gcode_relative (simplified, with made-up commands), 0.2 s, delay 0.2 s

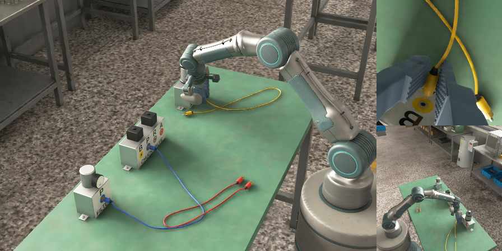R 693 -143 44, 5 -35 -93, -15 92 -36, 13. Base. Camera -301 1374 1180, 47 -67 -57, -82 -57 -1

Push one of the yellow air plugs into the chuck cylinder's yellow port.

G91 G1 X3.9 Y0.2 Z0.1 A0.0 B0.0 C0.0 S0.4
